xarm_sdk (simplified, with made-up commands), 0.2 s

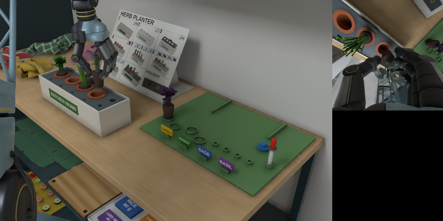R 739 175 188, 0 -7 -100, 13 -99 7, 37, tips 0 -29 176, 30 26 178, 0 31 179, -30 26 177. Base. Camera -190 -374 662, 81 27 -51, 31 -95 0
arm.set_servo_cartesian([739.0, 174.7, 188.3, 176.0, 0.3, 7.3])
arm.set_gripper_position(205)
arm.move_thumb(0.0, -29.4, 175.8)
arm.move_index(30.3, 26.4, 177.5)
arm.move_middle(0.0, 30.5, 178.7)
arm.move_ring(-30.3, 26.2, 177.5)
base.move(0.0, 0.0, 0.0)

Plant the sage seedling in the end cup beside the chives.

arm.set_servo_cartesian([742.0, 187.4, 173.8, 176.3, 0.1, 7.3])
arm.set_gripper_position(120)
arm.move_thumb(0.0, -28.1, 175.7)
arm.move_index(30.3, 27.5, 177.5)
arm.move_middle(0.0, 26.0, 177.7)
arm.move_ring(-30.3, 27.0, 177.5)
